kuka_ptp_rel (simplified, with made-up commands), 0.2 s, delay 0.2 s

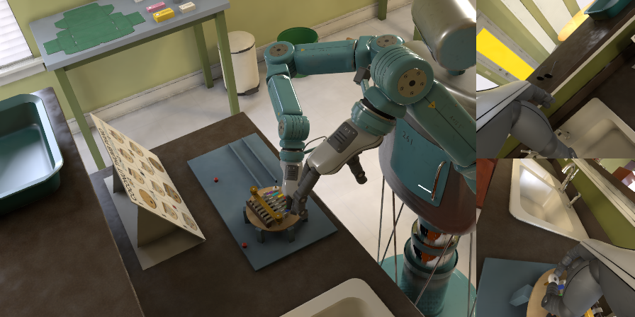R joints 88 47 -93 118 64 -51 29, 452 -95 87, 2 1 -100, 65 76 2, 6, tips 18 32 106, 18 61 108, 6 45 62. L joints 127 20 -57 45 64 -108 20, 564 240 524, 0 0 -100, -100 0 0, 96, tips 15 12 123, 21 -106 124, 4 -106 125. Torso joints 353. Base. Camera 876 701 1137, -25 -69 -68, -89 44 -13

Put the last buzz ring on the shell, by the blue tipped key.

R: PTP_REL {A1 -0.66, A2 0.03, A3 -0.17, A4 -0.12, A5 -0.78, A6 0.40, A7 0.10}
R: GRIP(0.0)
L: PTP_REL {A1 0.01, A2 -0.01, A3 0.01, A4 0.10, A5 0.01, A6 -0.05, A7 0.09}
